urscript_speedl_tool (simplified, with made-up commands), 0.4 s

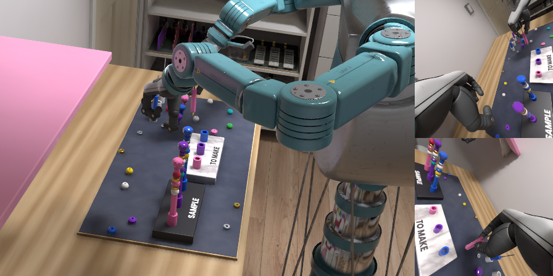R 45 775 1628, 1 100 2, -92 1 -38, 1, tips 15 35 124, 16 57 125, 6 44 65. L -29 703 1284, 0 100 0, 68 0 -73, 16, tips 17 -25 106, 17 -69 107, 6 -44 74. Base. Camera 939, 5 49 87, 99 -10 0

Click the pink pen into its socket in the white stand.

right: speedl(in_tool([0.219, 0.035, 0.016, -0.02, 0.01, 0.00]), a=5)
right: rq_move(255)
right: set_thumb([0.000, 0.000, 0.000])
right: set_index([0.000, 0.000, 0.000])
right: set_middle([0.000, 0.000, 0.000])
left: speedl(in_tool([0.000, 0.000, 0.000, 0.00, 0.00, 0.00]), a=5)
left: rq_move(212)
left: set_thumb([0.000, 0.000, 0.000])
left: set_index([0.000, 0.000, 0.000])
left: set_middle([0.000, 0.000, 0.000])
set_base([0.000, 0.000, 0.000])
